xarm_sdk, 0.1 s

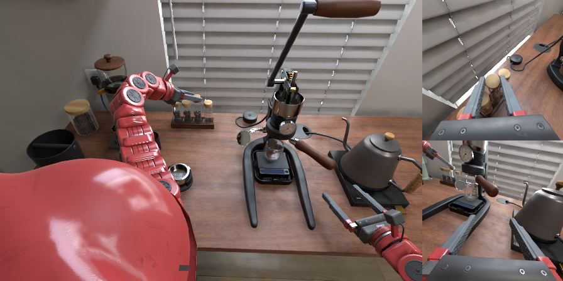R 652 79 91, 52 83 -22, 86 -51 9, 80. L 619 668 143, 85 -2 -53, -2 -100 0, 33. Camera 140 62 637, 49 53 -69, 73 -68 0
right.set_servo_cartesian([651.9, 79.3, 90.6, 157.5, -76.0, 81.1])
right.set_gripper_position(850)
left.set_servo_cartesian([619.3, 667.7, 143.1, 179.5, -57.9, -0.9])
left.set_gripper_position(354)

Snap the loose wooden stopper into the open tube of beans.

right.set_servo_cartesian([651.8, 79.4, 90.6, 157.3, -76.1, 81.3])
left.set_servo_cartesian([618.9, 665.9, 131.1, 180.1, -58.2, -1.9])
left.set_gripper_position(16)
